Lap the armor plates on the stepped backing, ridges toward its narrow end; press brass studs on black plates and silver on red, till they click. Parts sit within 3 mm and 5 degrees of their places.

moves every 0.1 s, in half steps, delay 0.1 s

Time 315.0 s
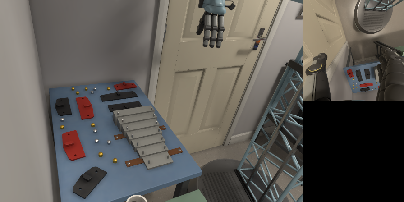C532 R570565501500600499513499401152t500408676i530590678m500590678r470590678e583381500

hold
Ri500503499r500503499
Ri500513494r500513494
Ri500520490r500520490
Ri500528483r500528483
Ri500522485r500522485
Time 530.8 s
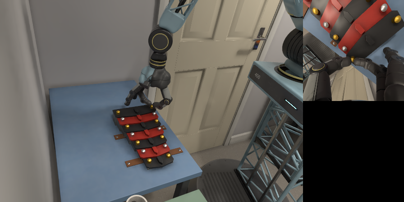C532 R513623432500600500409500542005t500483658i530594677m500511660r470594676e567451429

R500504500t500509494i500503499m500487492r500503499
R500508500i500501500r500501500
R500514500t500511494i500498501m500484491r500499501
R500520500t500512493m500482489r500498501
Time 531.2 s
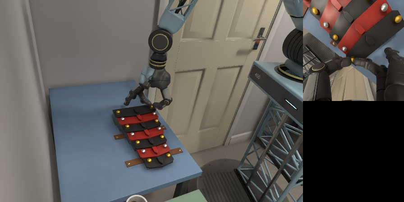C532 R513623432500600500409500542006t500483658i530597675m500512660r470597675e567451429

R500524500t500514493m500479488
Rt500516492m500477486
Rt500518491i500499500m500474484r500499500
R500512500t500520490m500472482
R500504500
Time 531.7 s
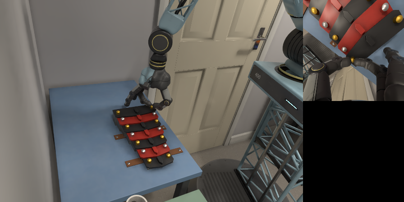C532 R513624432500600499409500542006t500482657i530595676m500512659r470595676e566451429

R500498500t500519489m500472481
R500496500t500519488
R500496500
Rt500517489i500498501m500475482r500498501
Rt500516490m500476483
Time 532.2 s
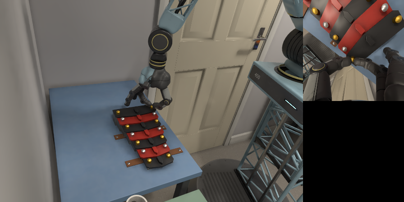C532 R513623432500600500409500542005t500483659i530594677m500511661r470594676e567451429

Rt500517488i500499501m500474480r500499501
Rt500515490m500477484
Rt500506497i500501500m500490495r500501500
R500500500t500499500m500500501
R500498502m500501500
R500496500t500499500
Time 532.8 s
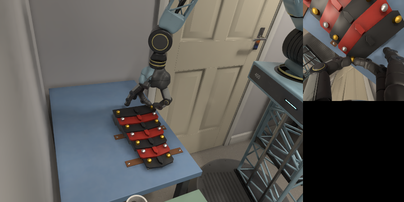C532 R513623432500600500409500542005t500483659i530594677m500511661r470594677e567451429

R500486500t500498500m500502500
R500472500t500496500m500504500
R500448496t500494499i500508496m500507499r500508496
R499428490t500492499i500517491m500510499r500517491
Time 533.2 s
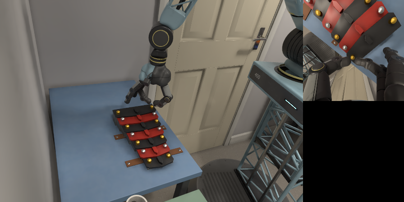C532 R513619432500600500409500542011t500480659i530595677m500514661r470595677e569449429

R493412475t500491499i500518489m500511499r500523486
R489408457t500490501i500516489m500511500r500519487
R483414436t500489500i500514490m500511500r500513490
R479422420t500491500i500511491m500510500r500508493
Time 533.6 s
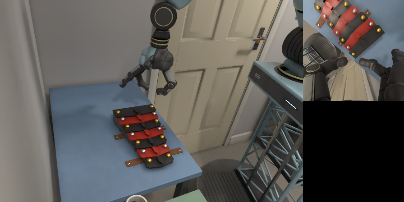C532 R511600425499600500409500542033t500470658i530614665m500527660r470618663e582440426

R479444422t500494501i500507494r500505496
R482468434t500497500m500503500
R487490453i500503497r500501499
R491502471i500503497
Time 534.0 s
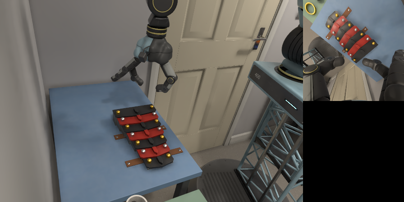C532 R507590410500600500409500542048t500463658i530620661m500534660r470625657e588438420

R496504486i500503497
Ri500503497r500504496
Ri500506494r500503497
hold
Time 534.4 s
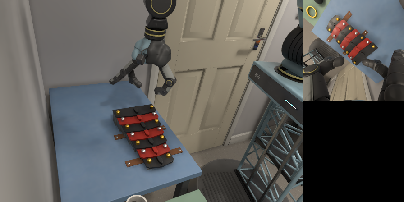C532 R506590407500600500409500542048t500463658i530618663m500534660r470621660e587438418

Ri500507494
hold
Ri500503497r500503497
Ri500503497
hold
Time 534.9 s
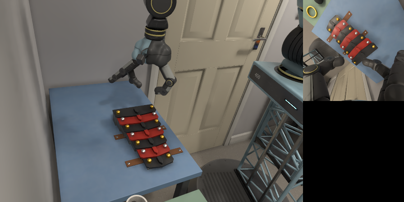C532 R506590407500600500409500542048t500463658i530623659m500534660r470619662e587438418

Ri500505496r500503497
Rr500506494
Ri500503497
hold
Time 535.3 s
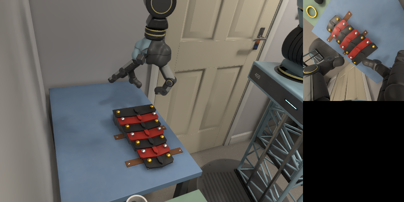C532 R506590407500600500409500542048t500463658i530624658m500534660r470618663e587438418

hold
hold
hold
hold
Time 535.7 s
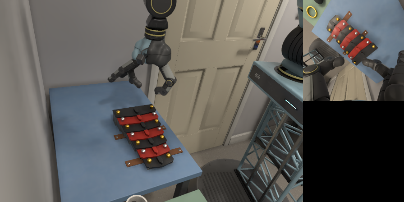C532 R506590407500600500409500542048t500463658i530625657m500534660r470619662e587438418

hold
hold
hold
hold
